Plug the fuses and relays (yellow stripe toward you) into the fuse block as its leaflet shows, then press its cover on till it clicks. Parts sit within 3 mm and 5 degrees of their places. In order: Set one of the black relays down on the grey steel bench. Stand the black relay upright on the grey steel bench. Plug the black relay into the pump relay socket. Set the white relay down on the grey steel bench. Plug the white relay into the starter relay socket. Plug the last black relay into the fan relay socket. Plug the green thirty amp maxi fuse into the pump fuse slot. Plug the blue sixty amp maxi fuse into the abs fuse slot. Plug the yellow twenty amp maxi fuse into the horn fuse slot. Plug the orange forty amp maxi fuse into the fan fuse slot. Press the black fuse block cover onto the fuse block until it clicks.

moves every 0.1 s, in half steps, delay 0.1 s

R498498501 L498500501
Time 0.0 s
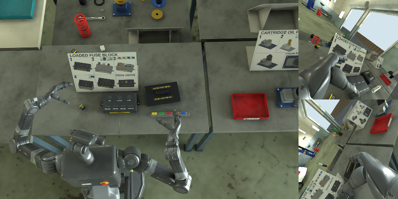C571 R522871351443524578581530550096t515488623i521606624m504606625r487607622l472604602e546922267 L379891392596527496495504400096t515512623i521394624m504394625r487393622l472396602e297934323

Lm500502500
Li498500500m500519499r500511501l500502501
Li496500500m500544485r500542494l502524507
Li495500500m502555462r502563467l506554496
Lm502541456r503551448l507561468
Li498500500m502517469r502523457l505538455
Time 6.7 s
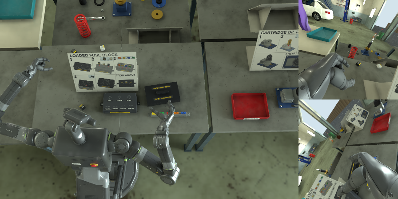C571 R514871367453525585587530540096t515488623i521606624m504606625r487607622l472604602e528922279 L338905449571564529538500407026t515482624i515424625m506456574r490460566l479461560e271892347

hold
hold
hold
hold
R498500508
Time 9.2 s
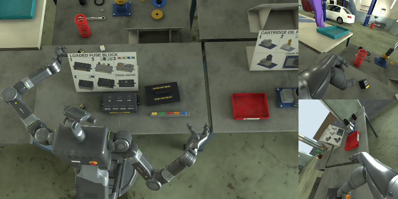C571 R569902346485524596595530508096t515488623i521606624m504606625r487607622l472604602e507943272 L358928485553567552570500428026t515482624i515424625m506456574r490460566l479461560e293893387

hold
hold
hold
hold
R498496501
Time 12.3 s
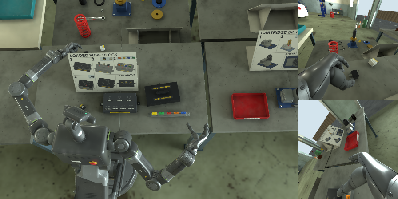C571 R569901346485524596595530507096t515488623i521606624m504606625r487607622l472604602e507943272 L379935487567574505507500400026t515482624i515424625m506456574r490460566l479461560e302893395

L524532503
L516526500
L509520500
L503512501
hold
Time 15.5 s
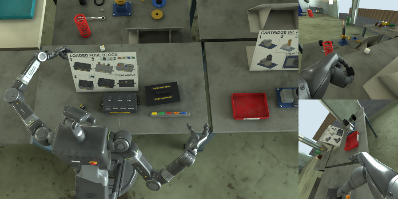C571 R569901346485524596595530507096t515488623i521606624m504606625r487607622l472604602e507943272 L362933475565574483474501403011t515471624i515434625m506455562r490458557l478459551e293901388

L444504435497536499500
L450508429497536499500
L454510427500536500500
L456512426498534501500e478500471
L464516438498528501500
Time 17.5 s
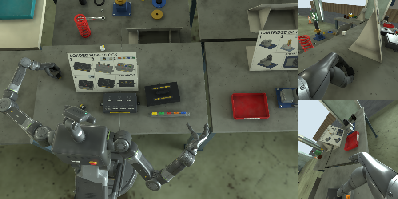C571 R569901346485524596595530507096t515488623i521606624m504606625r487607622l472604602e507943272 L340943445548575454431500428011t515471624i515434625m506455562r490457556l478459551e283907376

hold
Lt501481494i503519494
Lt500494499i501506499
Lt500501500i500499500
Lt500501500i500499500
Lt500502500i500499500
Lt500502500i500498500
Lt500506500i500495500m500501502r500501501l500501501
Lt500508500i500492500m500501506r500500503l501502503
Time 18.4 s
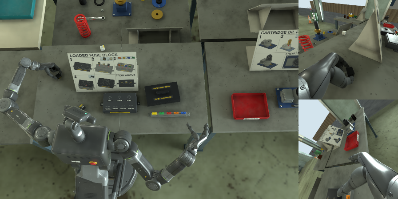C571 R569901346485524596595530507096t515488623i521606624m504606625r487607622l472604602e507943272 L340943445548575454431500428016t514474624i515431626m506455562r490457556l478459551e283907375

Lt501507500i500495500r500502505l501502505
Lm500500506r500501503l501501503
Lm500500506r500503504l500500502
Lm500500505r500502504l500500502
hold
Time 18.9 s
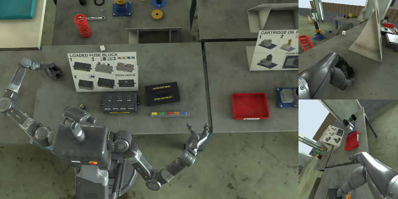C571 R569901346485524596595530507096t515488623i521606624m504606625r487607622l472604602e507943272 L340943445548575454431500428026t515482624i515425625m506456571r490459561l479461555e283907375

Lm500500502
L501498502r500499502l501500502
L500498500505500504500
L502496499511500512500
L504496498517500518500l500500501
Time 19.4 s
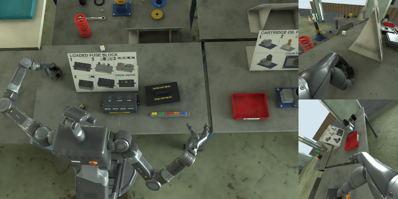C571 R569901346485524596595530507096t515488623i521606624m504606625r487607622l472604602e507943272 L340943445546577456431500427026t515482624i515425626m506457574r490460566l479461559e283906375

L504496498521500523500
L503496496525500525500
L504498495526500527500
L504498495526500527500
L505498497526500527500
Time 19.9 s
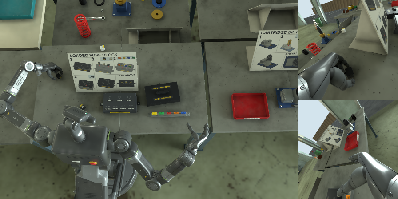C571 R569901346485524596595530507096t515488623i521606624m504606625r487607622l472604602e507943272 L340943444527593475431500427026t515482624i515425626m506457574r490460566l478461559e279903370

L504498498526500527500
L505498497526500527500e492482486
L504498495526500527500
L504498495526500527500
L505502497524500528500
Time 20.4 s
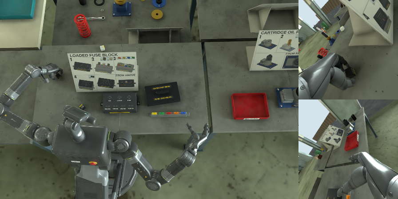C571 R569901346485524596595530507096t515488623i521606624m504606625r487607622l472604602e507943272 L341942444501600499431500428026t515482624i515425626m506457574r490460566l478461559e277899366

L505502497524500528500
L505500497526500527500
L504500498526500527500
L504502498526500527500
L504504498526500527500
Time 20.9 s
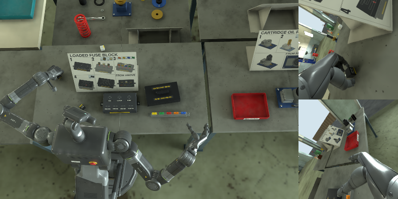C571 R569901346485524596595530507096t515488623i521606624m504606625r487607622l472604602e507943272 L341942444476594523431500427026t515482624i515425626m506457574r490460566l478461559e276898365

L503504496524500528500
L504504498524500528500
L504502498523500526500
L504502498520500521500
L502502499515502515500
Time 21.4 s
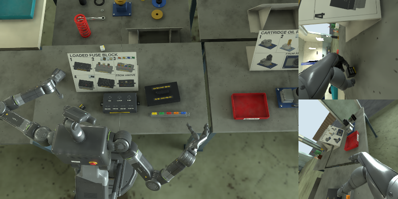C571 R569901346485524596595530507096t515488623i521606624m504606625r487607622l472604602e507943272 L341943443454578543431500428026t515482624i515425626m506457574r490460566l478461559e277900367

L501502502509502509500
L499500503505500504500
hold
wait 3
L498502501
hold
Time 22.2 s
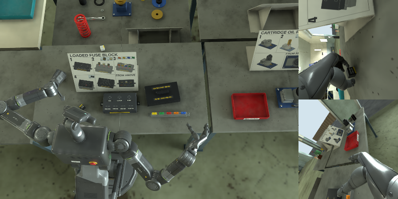C571 R569901346485524596595530507096t515488623i521606624m504606625r487607622l472604602e507943272 L342943443450572548431501428026t515482624i515425626m506457574r490460566l478461559e278901368

L498502501
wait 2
Lt500497500i500503500
L499500503t500495500i500506500
hold
Lt500496500i500506500
Lt500496500i500506500
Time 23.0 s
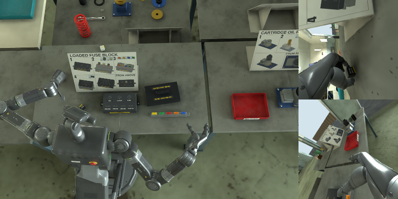C571 R569901346485524596595530507096t515488623i521606624m504606625r487607622l472604602e507943272 L341943443450572548431500428020t515478624i515429626m506457574r490460566l478461559e278902368

Lt500496500i500506500
Lt500496500i501506500
Lt499500500i500502500
Lt501491498i502511497m500500499r500500499l500500499
Lt502481495i503520493m500500497r500500497l501500497
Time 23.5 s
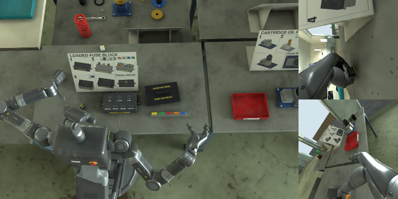C571 R569901346485524596595530507096t515488623i521606624m504606625r487607622l472604602e507943272 L341943443450572548431501428015t515476625i515435626m506456574r490460566l478461559e278902368

Lt502474492i504525490
Lm500500497r500500497l501499497
Lt502473491i504525490m500500497r500500497l501499498
Lm500500497l500500498
Lt503474491m500500497r500500497l500500498
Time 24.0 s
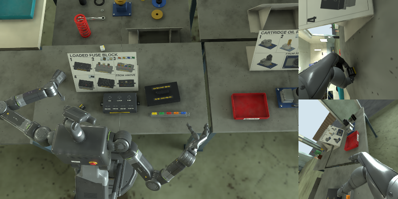C571 R569901346485524596595530507096t515488623i521606624m504606625r487607622l472604602e507943272 L341943443450572548431500428012t515474624i515437625m507456570r490460562l479460555e278902368

hold
L496494502495500496500m500500497r500499497l500499498
L497488504488500491500
L496480505484500483500m500500497r500499498l500499498
L496478505480500479500
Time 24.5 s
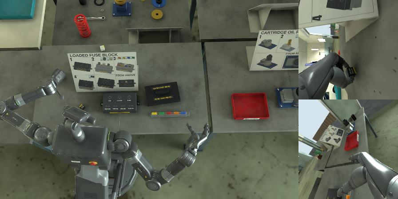C571 R569901346485524596595530507096t515488623i521606624m504606625r487607622l472604602e507943272 L341941443454577544431500428012t515473624i515437625m507456566r490459558l478459552e278901368

L496486505476500477500m500499498r500499498l500499499
L497492506477500474500e496484493
L494496506475500475500
L494496506475500475500m500500499r499498499
L495496507475500475500
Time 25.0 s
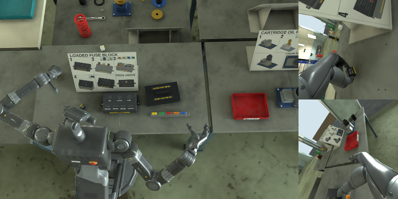C571 R569901346485524596595530507096t515488623i521606624m504606625r487607622l472604602e507943272 L341939444473593525431499428012t515473624i515437625m507455563r490458556l478458551e276897366

L495498507475500475500
L495498507475500475500
L494500506475500475500
L494500506476498472500
L494500506476498472500
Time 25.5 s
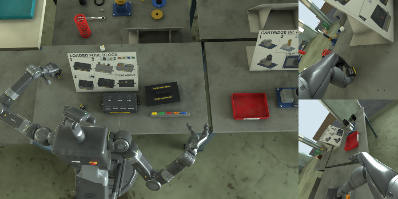C571 R569901346485524596595530507096t515488623i521606624m504606625r487607622l472604602e507943272 L341939444497600502431499428012t515473624i515437625m507455563r490457556l478458551e277897366

L494500506475500475500
L495500507475500475500
L495500507475500475500
L494500506475500475500
L496500505475500475500
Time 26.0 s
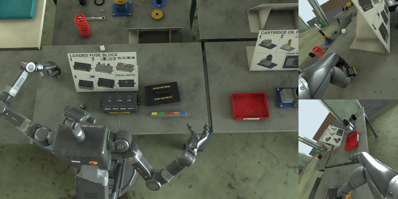C571 R569901346485524596595530507096t515488623i521606624m504606625r487607622l472604602e507943272 L340939445521595479431499428012t515473624i515437625m507455563r490457556l478458551e278899369

L497502506475500475500
L495502507475500475500
L494502506477500474500
L496502505478500476500e512510518
L496504505480500479500
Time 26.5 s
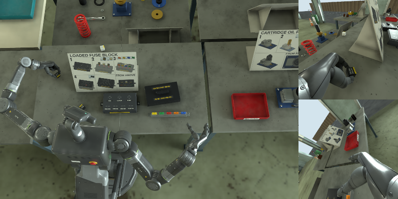C571 R569901346485524596595530507096t515488623i521606624m504606625r487607622l472604602e507943272 L340939445543580458431499428012t515473624i515437625m507455563r490457556l478458551e282904374

L497506504483500484500
L499512503487500489500
L498514501493500492500
L500512500
L500506500497500499500
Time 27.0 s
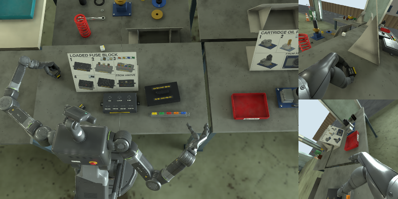C571 R569901346485524596595530507096t515488623i521606624m504606625r487607622l472604602e507943272 L340941445552569449430499428012t515473624i515437625m507455563r490457556l478458551e285907378

hold
L498500501500500500500
L498500501
Lt502480494i503519493
L500502500t501493498i501507498
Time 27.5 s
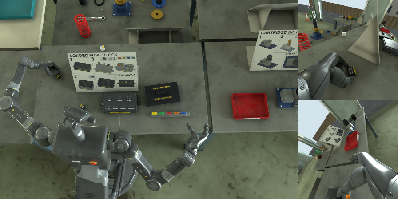C571 R569901346485524596595530507096t515488623i521606624m504606625r487607622l472604602e507943272 L340941445552568449430499428012t515473624i515437625m507455563r490457556l478458551e285907378

Lt500501500i500499500
Lt500501500i500499500
Lt500502500i500499500
Lt500502500i500498500
L499498503t500505500i500494500m500500502r500501501l500501501
L499496503t500508500i500489500m500501506l500500503
